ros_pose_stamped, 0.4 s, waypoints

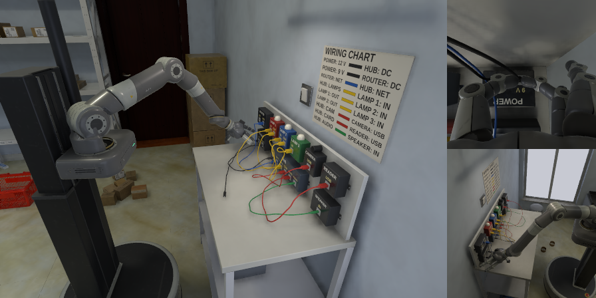R 743 476 47, 79 13 -60, -12 99 5, 3, tips 0 -18 160, 30 94 177, 0 9 161, -30 94 176. Camera 507 -860 671, 4 89 -45, 100 -4 -1
pose: {position: {x: 0.7432, y: 0.4765, z: 0.0466}, orientation: {x: -0.044, y: 0.895, z: 0.051, w: 0.442}}
gripper: {position: 0.0033}
thumb: {thumb_x: 0.0000, thumb_y: -0.0175, thumb_z: 0.1597}
index: {index_x: 0.0303, index_y: 0.0943, index_z: 0.1765}
middle: {middle_x: 0.0000, middle_y: 0.0091, middle_z: 0.1611}
ring: {ring_x: -0.0303, ring_y: 0.0943, ring_z: 0.1759}

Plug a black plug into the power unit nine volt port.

pose: {position: {x: 0.7584, y: 0.4770, z: 0.0482}, orientation: {x: -0.043, y: 0.894, z: 0.050, w: 0.444}}
gripper: {position: 0.0000}
thumb: {thumb_x: 0.0000, thumb_y: 0.0006, thumb_z: 0.1484}
index: {index_x: 0.0303, index_y: 0.0934, index_z: 0.1765}
middle: {middle_x: 0.0000, middle_y: -0.0168, middle_z: 0.1430}
ring: {ring_x: -0.0303, ring_y: 0.0944, ring_z: 0.1759}
